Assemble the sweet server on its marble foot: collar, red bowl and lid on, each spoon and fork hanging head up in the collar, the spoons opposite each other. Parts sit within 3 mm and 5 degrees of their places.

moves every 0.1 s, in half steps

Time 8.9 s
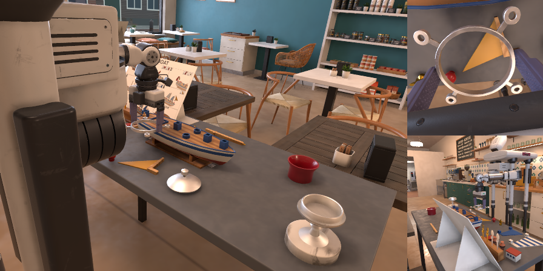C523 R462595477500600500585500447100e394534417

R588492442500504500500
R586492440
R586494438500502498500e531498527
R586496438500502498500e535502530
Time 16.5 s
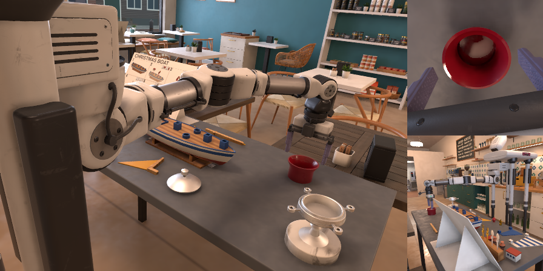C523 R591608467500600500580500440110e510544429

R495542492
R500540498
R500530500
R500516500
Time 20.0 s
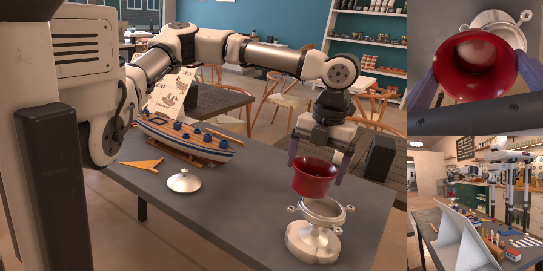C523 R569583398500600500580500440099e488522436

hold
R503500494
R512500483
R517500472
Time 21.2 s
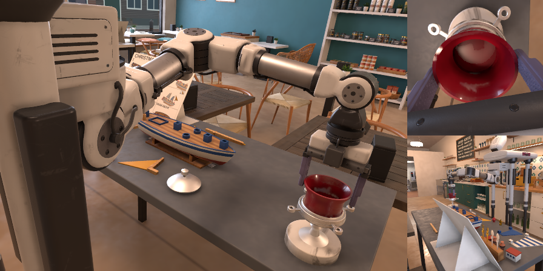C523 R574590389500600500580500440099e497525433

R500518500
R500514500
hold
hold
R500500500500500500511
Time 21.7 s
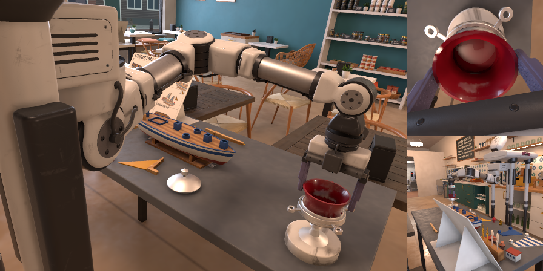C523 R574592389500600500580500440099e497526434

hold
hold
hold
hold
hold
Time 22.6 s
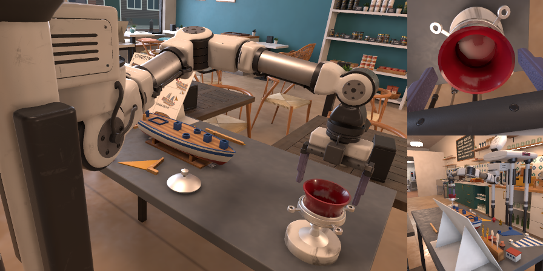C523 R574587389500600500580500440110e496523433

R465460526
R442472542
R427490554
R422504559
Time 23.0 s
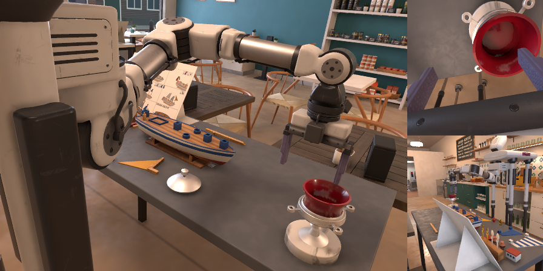C523 R563580397500600500580500440110e482520437

R420516561e406516524
R420524561
R420528559
R422530559
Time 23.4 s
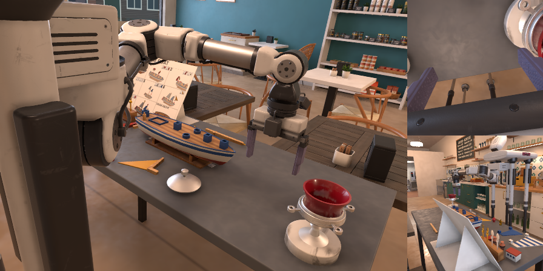C523 R545585411501600500580500440110e461523442

R422530559
R422530559
R422530559
R420528559
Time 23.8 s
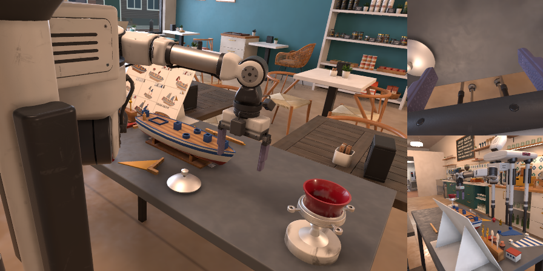C523 R528592423500600500580500440110e440527441

R420528559e413524479
R422528559e421526476
R424532559
R426534556
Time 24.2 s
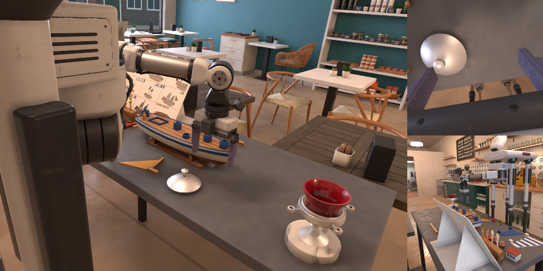C523 R511598436501600500580500440110e421532436

R433538551500500502500
R442538542
R459532531
R474524519
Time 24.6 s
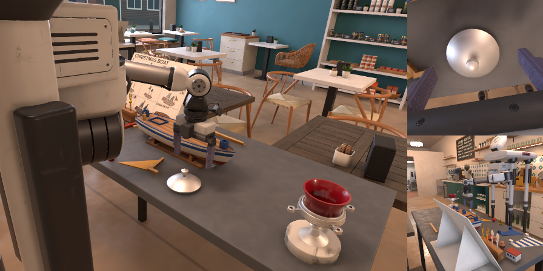C523 R499606446500600500580500440110e411536431

R487514509
hold
hold
hold
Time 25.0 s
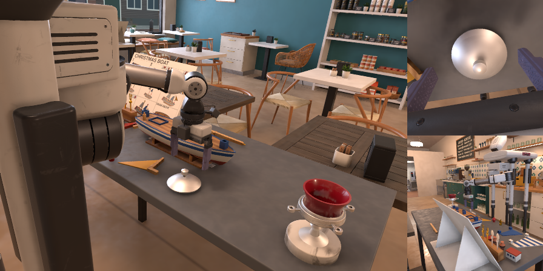C523 R497608447500600500580500440110e410537430

R495500490498500500460
R490504479498500500460
R488514479500500500460
R490522485
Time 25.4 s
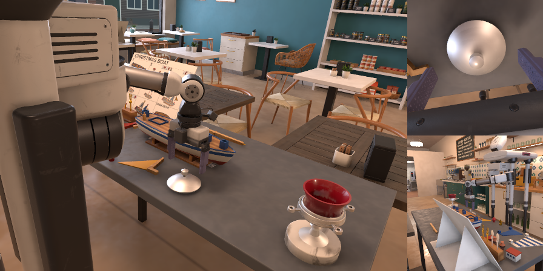C523 R495610443500600500580500440103e408537429

R495528492
R500530496500500500460
R500528498500500500468
R500522500
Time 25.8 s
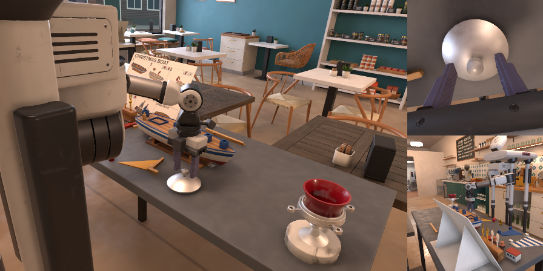C523 R495616443500600500580500440049e408540429

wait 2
R500500500
hold
R500500500500500500460
R500500500500500500460
R500500500500500500460
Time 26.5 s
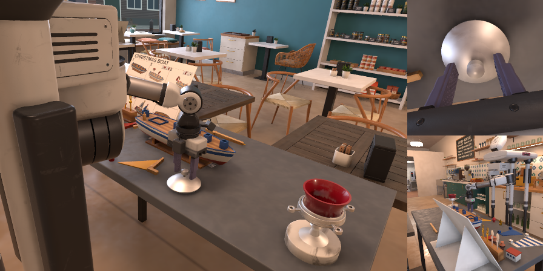C523 R495617443500600500580500440049e408541429

hold
R500500500500500500460
R500500500500500500469
hold
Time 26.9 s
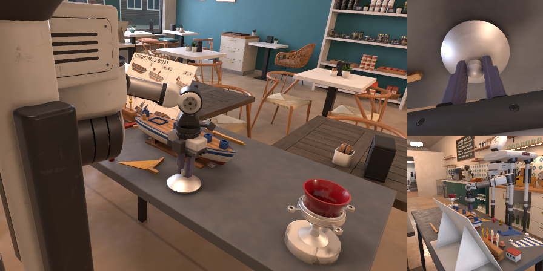C523 R495617443500600500580500440021e408541429

hold
R500496500
R504482498
R510464495
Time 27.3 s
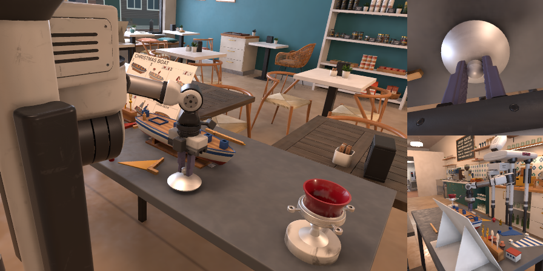C523 R495614442500600500580500440021e408540429

R525446487e519482510
R542434477
R559430469
R569430464
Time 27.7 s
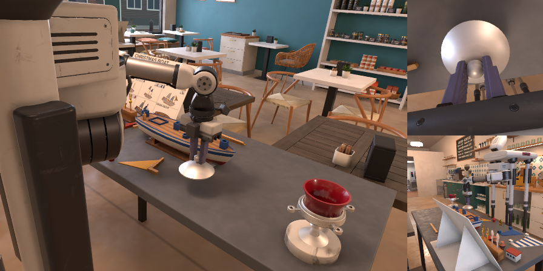C523 R505600437500600500580500440021e414535432

R576434460
R580440457
R582446455
R584452455500500498500
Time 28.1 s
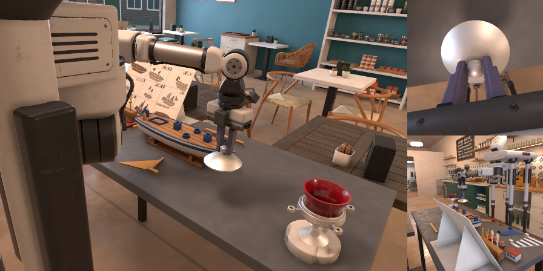C523 R523587428499600500580500440021e432527438

R588456454
R587460452
R589462452
R589466450
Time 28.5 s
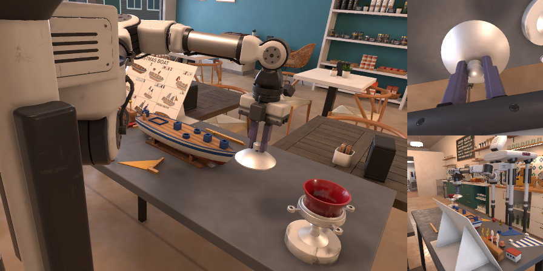C523 R542579417500600499580500440021e453521441

R589470450
R589476452
R586482455
R576490458
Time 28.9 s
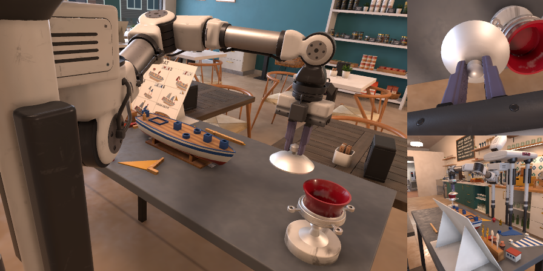C523 R561574407499600499580500440021e475517438

R557498470
R536502480
R517502490
R506500497
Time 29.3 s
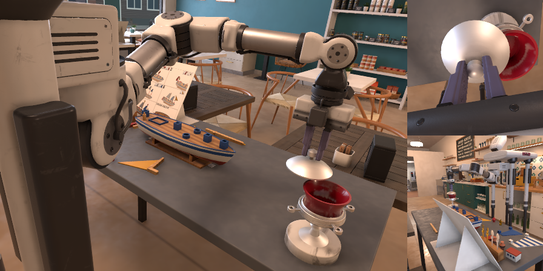C523 R568574403500600499580500440021e484517436

hold
hold
R506500485
R513500472e521504494
R516500464e527504491
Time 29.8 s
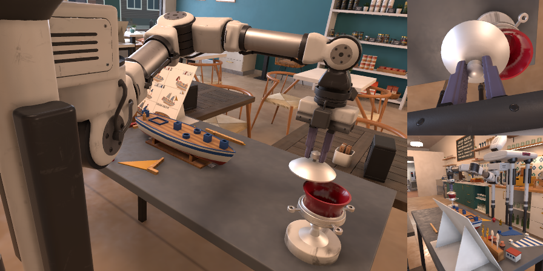C523 R569575400500600499580500440021e487517435

R516500462
R518500460
R518502462
R515508470
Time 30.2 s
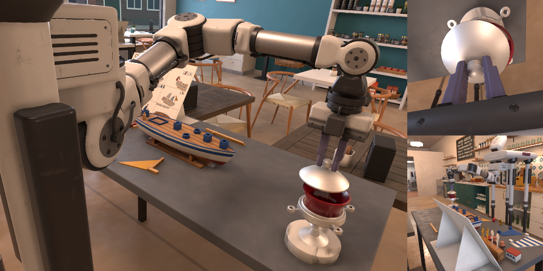C523 R573575391500600499580500440021e493517432

R510512479
R505514489
R500514498
R500514500
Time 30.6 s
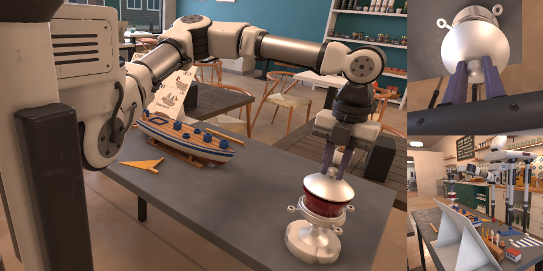C523 R574578389500600499580500440021e495518432

R500512500
R500508500
hold
hold
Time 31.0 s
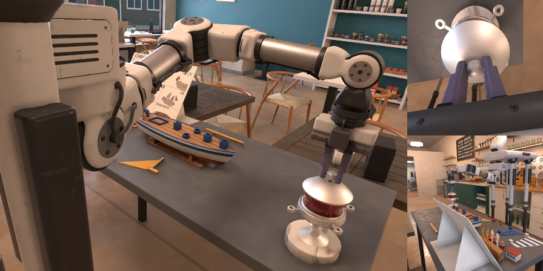C523 R574580389500600499580500440021e496519432

hold
R500500500500500500515
hold
hold
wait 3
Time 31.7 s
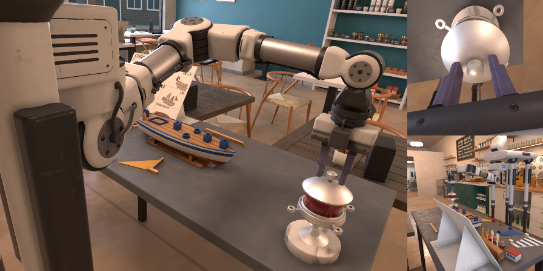C523 R574580389500600499580500440036e496519432

hold
hold
R500488500
R500474500
R500462500
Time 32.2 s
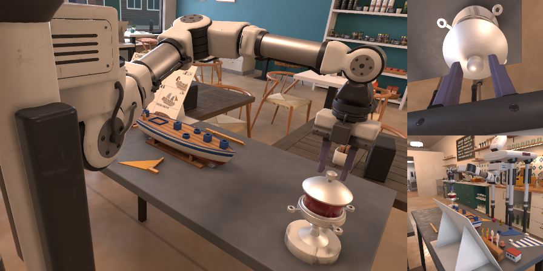C523 R574576389500600499580500440036e495517432

R500456500
R500460500
R500472498
R500486498
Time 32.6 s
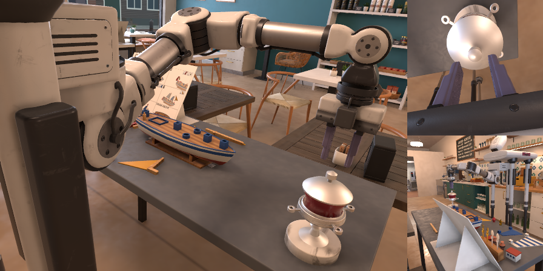C523 R574569389500600499580500440036e495514431

R500496500
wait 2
B501501500
B502505500
B504511500
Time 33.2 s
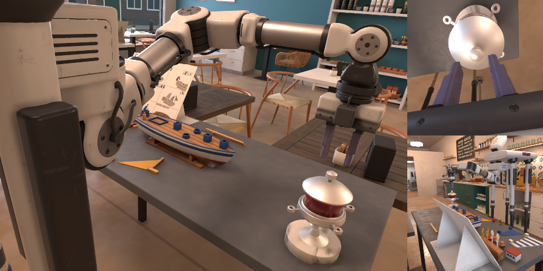C523 R574569390500600499580500440036e494513431

B507517500
B509522500
B511527500
B513531501
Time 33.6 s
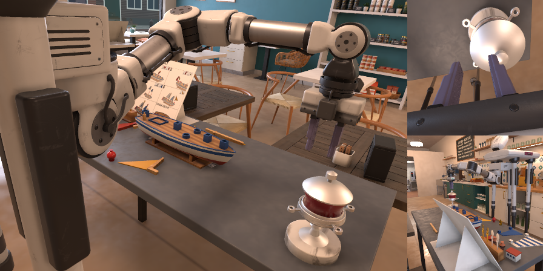C523 R568569399500600499580500440036e489513440

B515535501
B516538500
B516540500
B517541500
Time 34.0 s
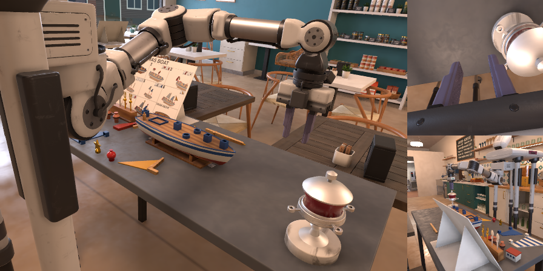C523 R558569416500600499580500440036e480514455

B517541500
B517541500
B517540501
B516538501
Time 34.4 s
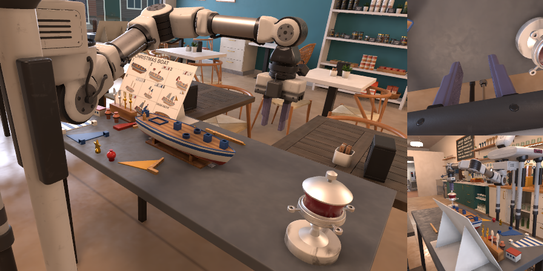C523 R548569433500600499580500440036e470514472

B515535500
B513532500
B511528500
B509523500
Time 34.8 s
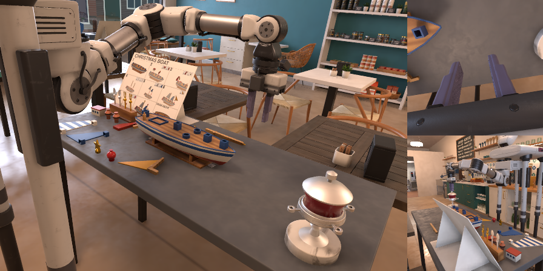C523 R541569445500600499580500440036e462514485

B508518500
B506512501
B503507500
hold
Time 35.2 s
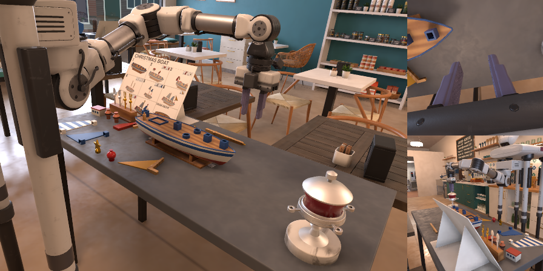C523 R538569450500600499580500440036e459514491

hold
hold
hold
hold
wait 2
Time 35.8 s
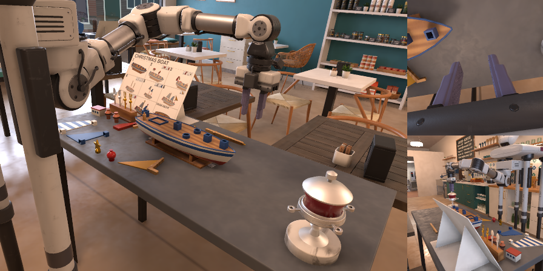C523 R538569449500600499580500440036e459514491

R487502513500496500500
R473506527500490500500
R458508543500484500500
R446510556500480500500e433508527
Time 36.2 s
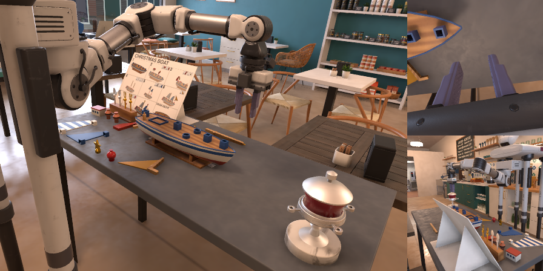C523 R533570455500600499584500446036e452513494

R435512567500476500500e421534537
R427514572500472500500e415538533
R428516574500472502500
R428514574500472502500
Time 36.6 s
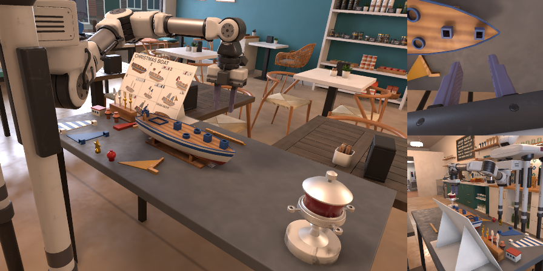C523 R518573470500600499593500463036e434519500

R426512574500472500500
R426514576500472500500
R428514576500474502500
R428514576500474502500
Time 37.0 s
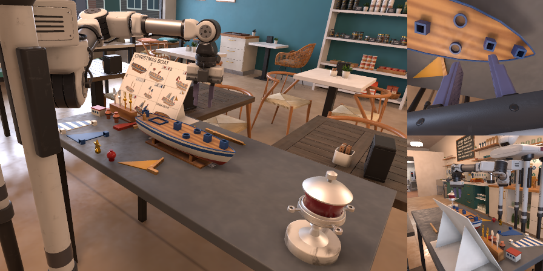C523 R502576487500600499599500484036e413521501

R428514574500472500500e421514490
R428512574500472500500e424516488
R428512574500472502500e434512485
R426514574500472502500
